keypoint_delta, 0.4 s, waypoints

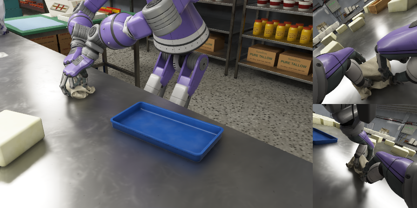R -300 440 1061, 24 92 -31, -37 -21 -90, 0, tips 15 38 125, 24 50 126, 6 49 126, -10 43 55. L -303 447 986, -5 100 6, 79 1 62, 51, tips 15 -14 124, 24 -80 125, 6 -80 126, -10 -40 66. Base. Camera 466, 0 46 89, 100 0 0

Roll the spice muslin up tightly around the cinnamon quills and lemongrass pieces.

Rt502523491i496489495m499489493r500500500 L500500500481500485519500514t499499500i500520500m500513500r500500500
